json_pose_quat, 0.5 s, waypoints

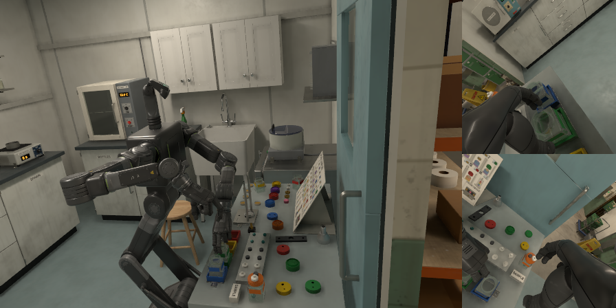R 350 -421 302, 0 1 -100, 100 2 0, 68, tips 15 5 124, 24 88 125, 6 88 125, -10 40 66, -22 39 59. L 338 -283 87, 0 -1 -100, -2 100 -1, 68, tips 15 -4 125, 24 -87 126, 7 -88 126, -10 -42 57, -22 -40 53. Base. Camera 720 -1376 867, -25 92 -32, 97 23 -10
{"right": {"position": [0.350, -0.421, 0.302], "rotation": [0.003, -0.700, -0.714, -0.002], "gripper": 0.068, "thumb": [0.015, 0.005, 0.124], "index": [0.024, 0.088, 0.125], "middle": [0.006, 0.088, 0.125], "ring": [-0.010, 0.040, 0.066], "little": [-0.022, 0.039, 0.059]}, "left": {"position": [0.338, -0.283, 0.087], "rotation": [0.001, -0.012, 1.000, -0.004], "gripper": 0.068, "thumb": [0.015, -0.004, 0.125], "index": [0.024, -0.087, 0.126], "middle": [0.007, -0.088, 0.126], "ring": [-0.010, -0.042, 0.057], "little": [-0.022, -0.040, 0.053]}, "base": [0.000, 0.000, 0.000]}

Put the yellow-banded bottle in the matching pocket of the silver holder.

{"right": {"index": [0.024, 0.089, 0.125], "ring": [-0.010, 0.040, 0.065], "little": [-0.021, 0.039, 0.059]}, "left": {"position": [0.318, -0.205, 0.116], "rotation": [-0.001, -0.037, 0.999, -0.001], "gripper": 0.078, "thumb": [0.015, 0.000, 0.125], "index": [0.024, -0.093, 0.125], "middle": [0.006, -0.092, 0.126], "ring": [-0.010, -0.040, 0.066], "little": [-0.022, -0.040, 0.057]}}
